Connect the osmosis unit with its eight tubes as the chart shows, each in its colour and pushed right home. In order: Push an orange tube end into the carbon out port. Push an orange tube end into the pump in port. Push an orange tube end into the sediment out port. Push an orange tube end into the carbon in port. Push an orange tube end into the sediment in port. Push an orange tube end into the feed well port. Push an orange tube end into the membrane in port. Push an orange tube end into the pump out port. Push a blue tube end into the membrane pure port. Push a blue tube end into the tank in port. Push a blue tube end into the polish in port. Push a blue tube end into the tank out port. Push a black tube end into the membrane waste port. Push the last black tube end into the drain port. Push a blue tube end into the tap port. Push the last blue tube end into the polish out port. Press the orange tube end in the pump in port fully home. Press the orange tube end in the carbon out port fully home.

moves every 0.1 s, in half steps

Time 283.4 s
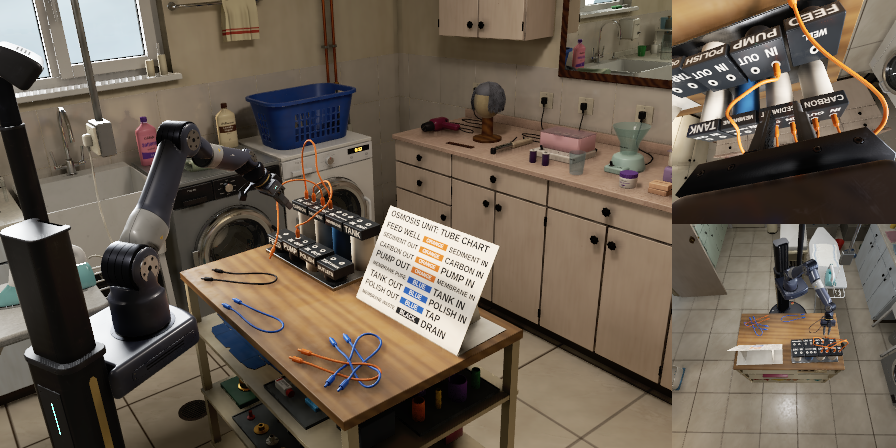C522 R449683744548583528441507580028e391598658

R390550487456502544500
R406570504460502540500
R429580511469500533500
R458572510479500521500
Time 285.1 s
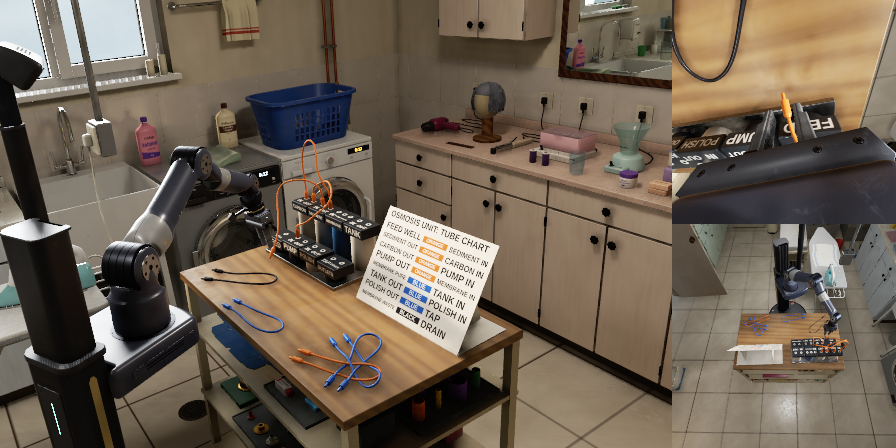C522 R432719744522598502438512577028e393621675

R514534507
R510522504500500500500
R506514502
R504508500
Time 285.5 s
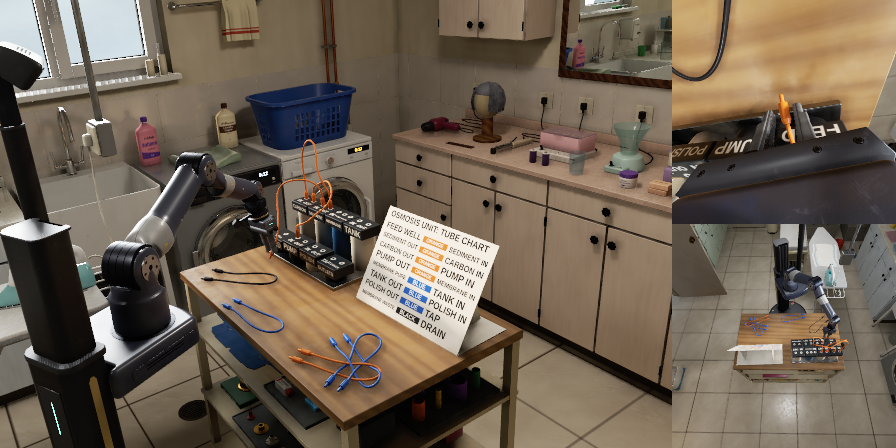C522 R434724746521598502438512577028e395626676

hold
hold
R500500500500500500472
hold
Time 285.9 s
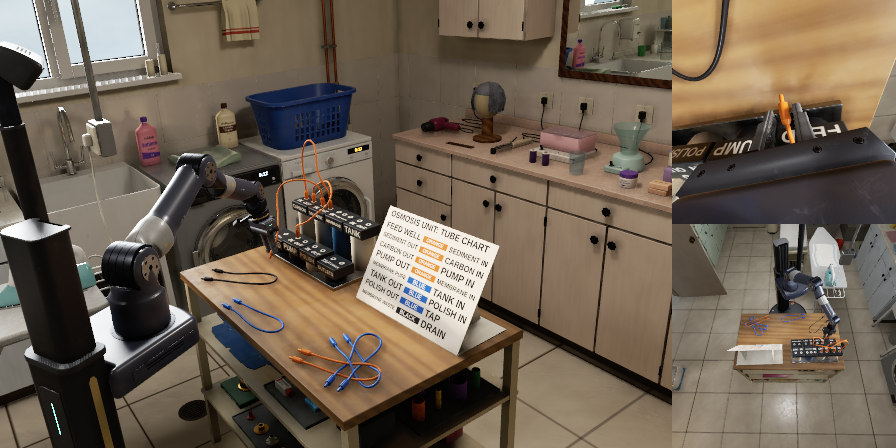C522 R435724746521598502438512577022e395626676

hold
hold
hold
hold
R498494498502502498500
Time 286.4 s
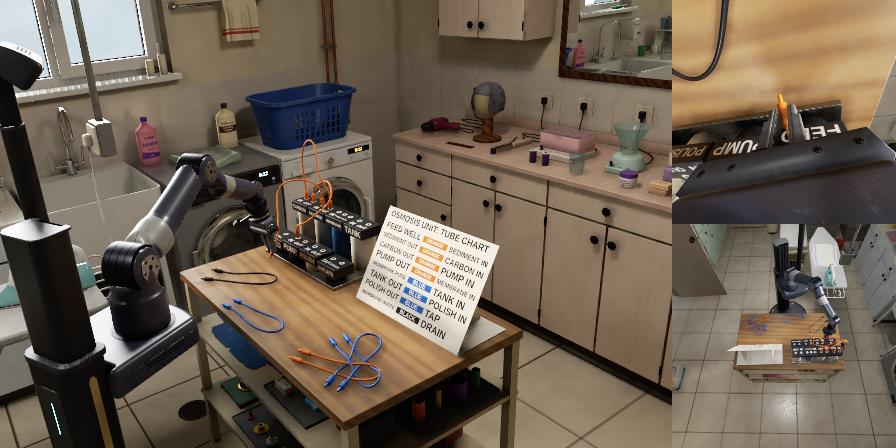C522 R435724746522598502438512577013e395626677

R496482496504502496500
R492464498506506490500
R490448502511510486500
R487436513519514479500
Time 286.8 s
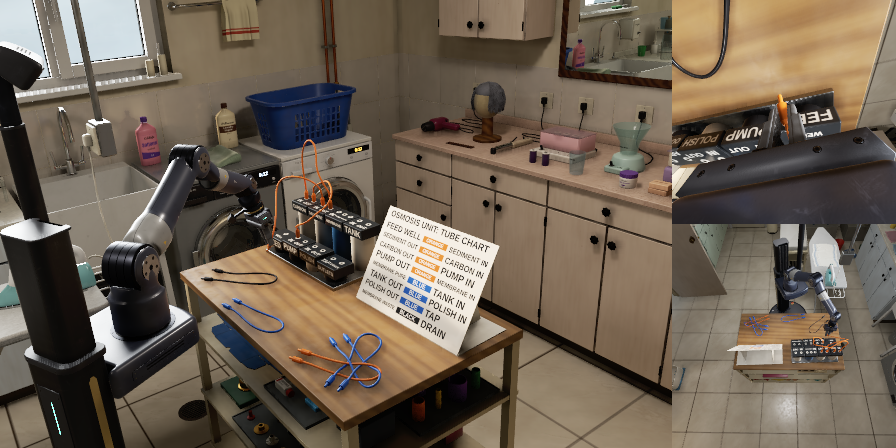C522 R433715746530595507443512582013e392619674

R489432528523520473500
R494440546525522469500
R508452558527524465500
R528472555527522465500
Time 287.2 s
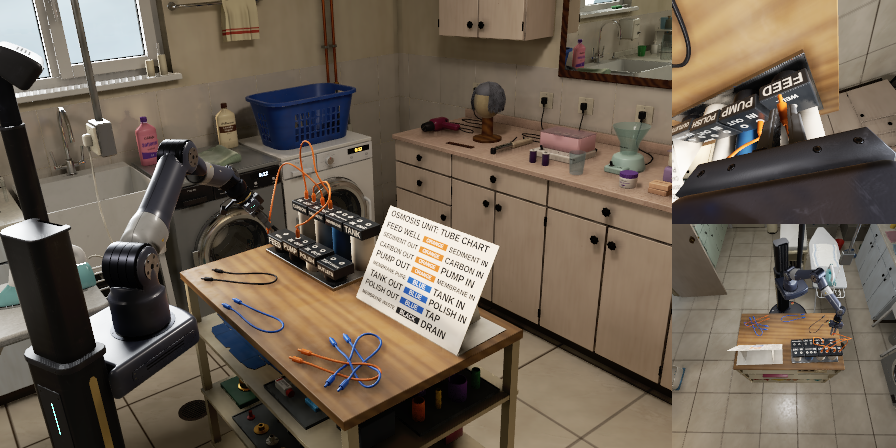C522 R433703757554582518460506592013e384615674

R546490544527520469500
R555506528521516477500
R551516516513512483500
R538518510508506490500
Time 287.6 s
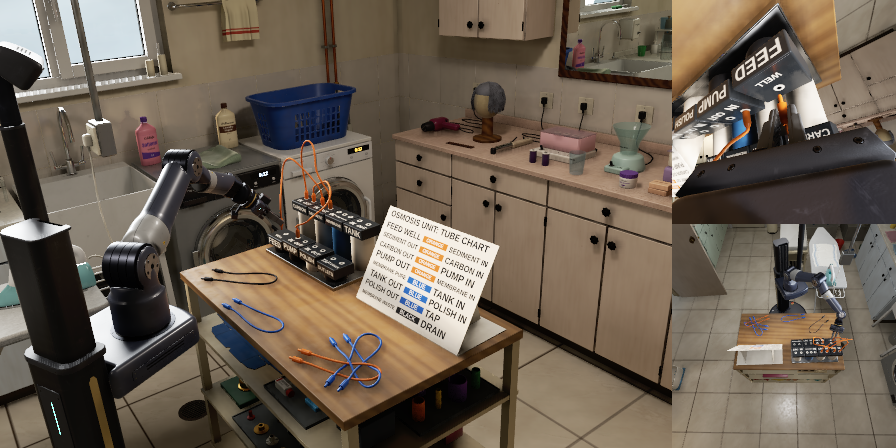C522 R444704763569570521471499596013e385623678

R522512503504502496500
R512506501
hold
R500502498
hold
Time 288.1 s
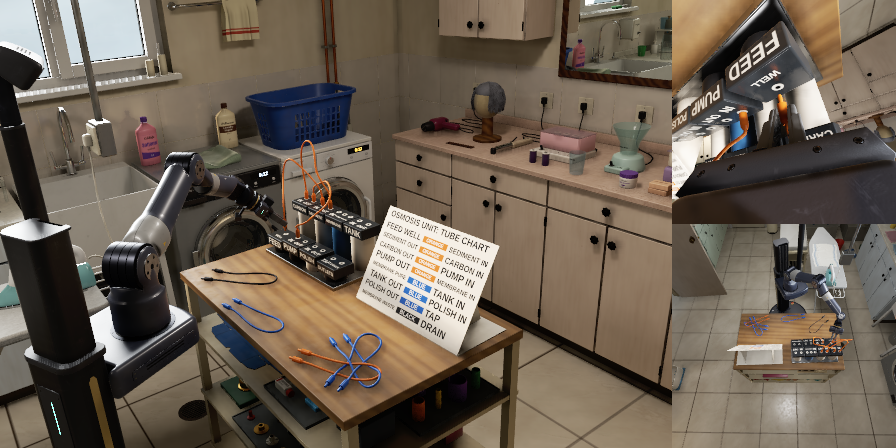C522 R446705763569569522472499596013e386625679

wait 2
R500508500500500498500
R500514500
R500518500500500498500
R502518498
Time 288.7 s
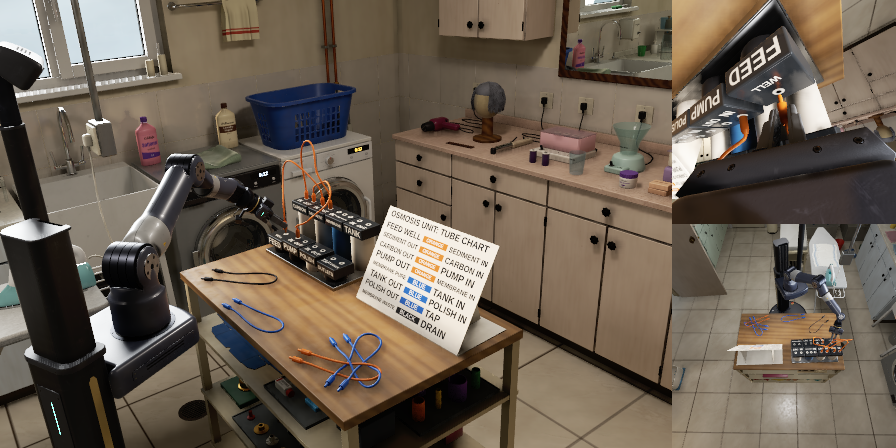C522 R446707764570568521472499596013e386627680

R500516498
R500510498
hold
hold
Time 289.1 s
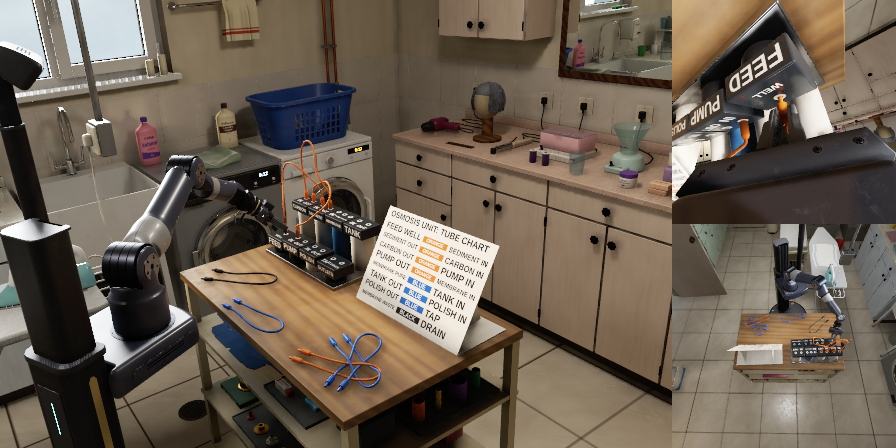C522 R446709764570568522471499596013e386628680

R500514498
R500522498
R500526498498500500500
R500526498
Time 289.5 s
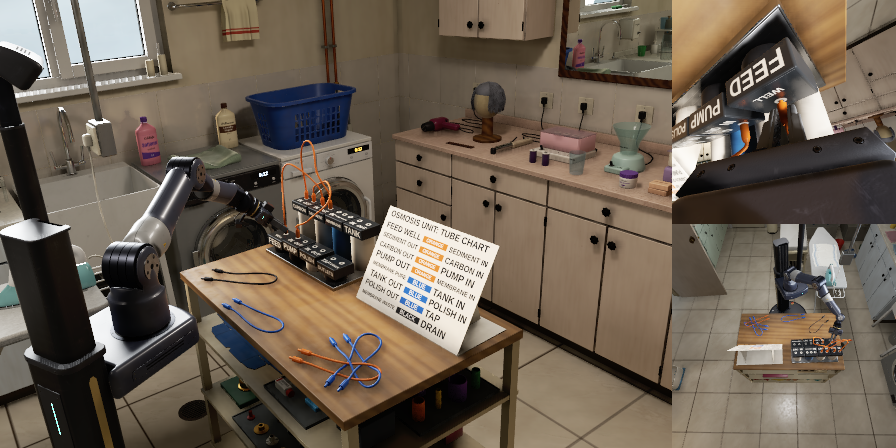C522 R446711764571567521472500596013e386630681

R500526498
R502520498
R500510498
R500504498
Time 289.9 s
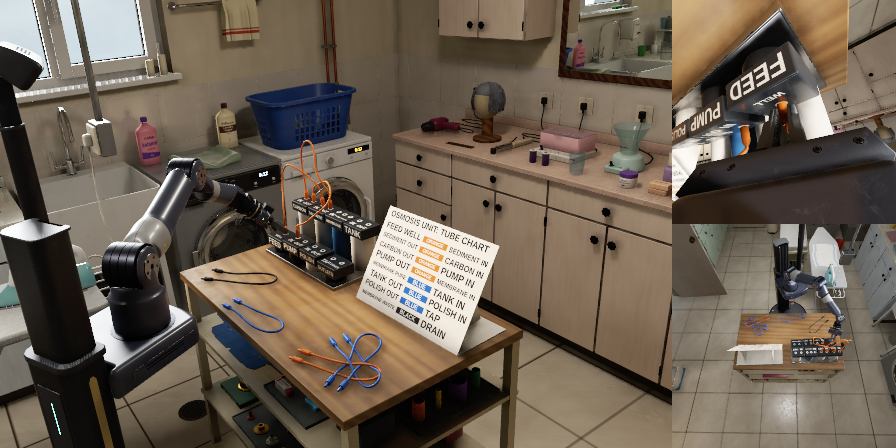C522 R446712764571567521471500596013e386630681

R500500498
R500498498
hold
hold
R500498498500500500515
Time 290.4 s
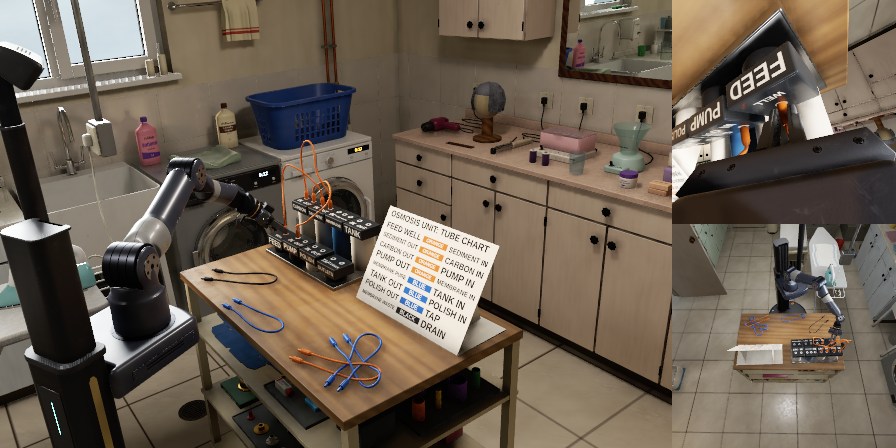C522 R446712764570568521471500596013e386630681

hold
hold
hold
R494498498
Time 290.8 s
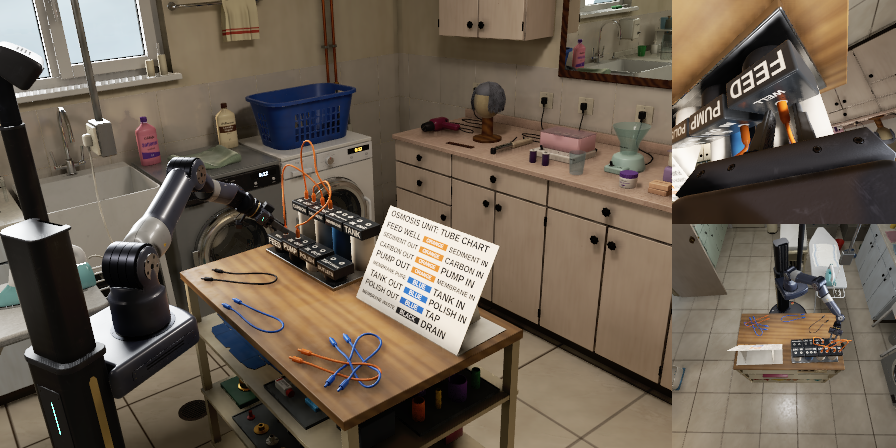C522 R446711764571568521471500596028e386630681

R484494493
R467486483500500502500
R447478466500502504500
R446476440502504508500
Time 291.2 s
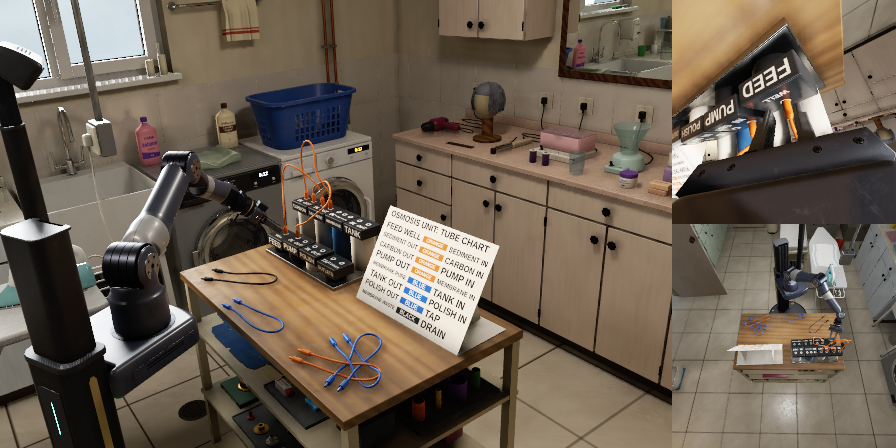C522 R439708760570569521472499596028e383623679

R468482411503508516500
R493488388503512524500
R513496374503514528500
R523502371503514530500
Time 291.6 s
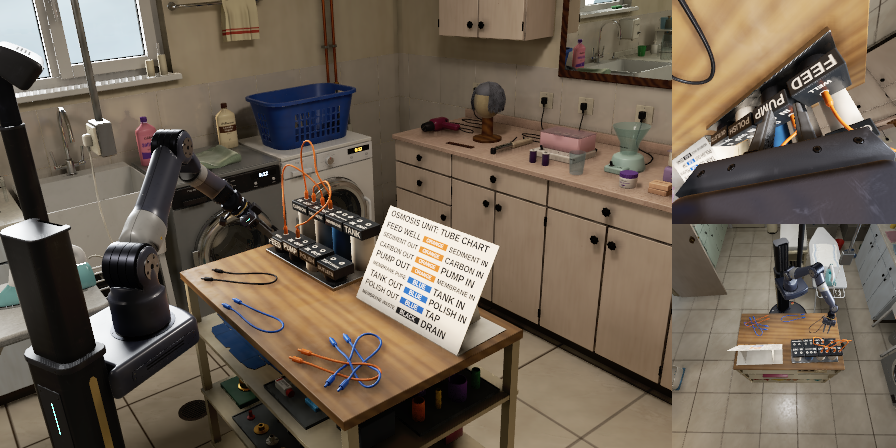C522 R436705737560578518479493598028e384604666

R528504369503516532500
R529506371505516534500
R531506373505516534500
R531506375503516532500
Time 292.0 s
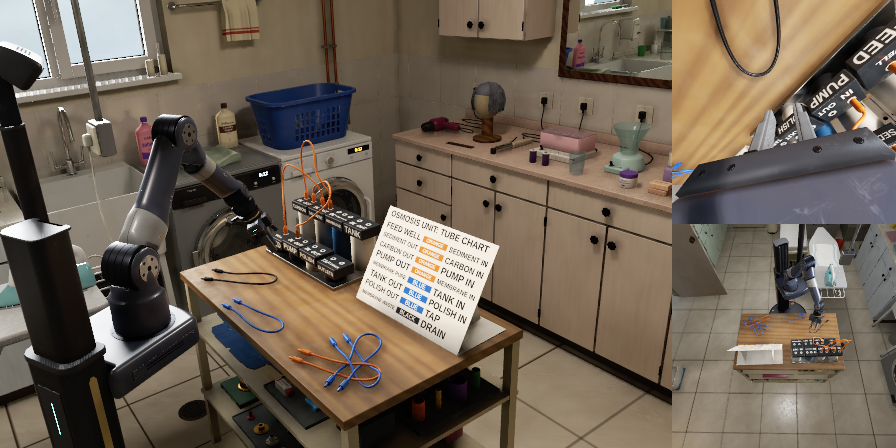C522 R441706712543589516492487599028e392591650

R531506373503514530500
R531506371505514530500
R531506373505516532500
R531508373503516532500
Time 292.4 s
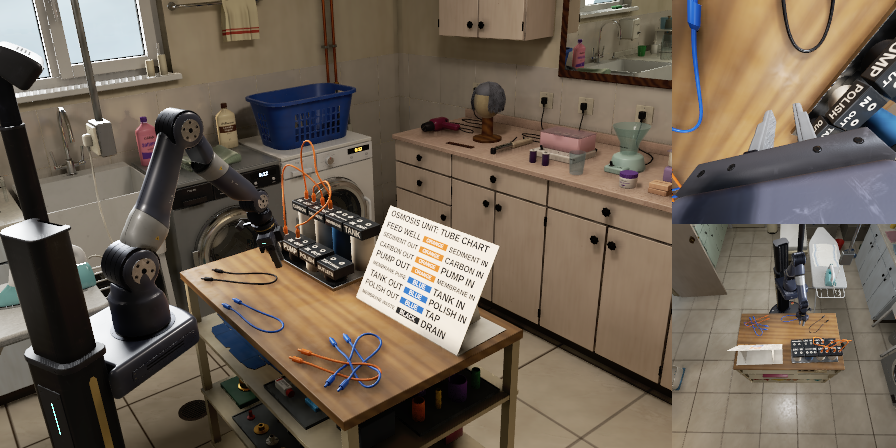C522 R448707681520597515509483598028e400585634

R531508377503514530500
R533508375503514532500
R531508375503514532500
R529508377503514530500
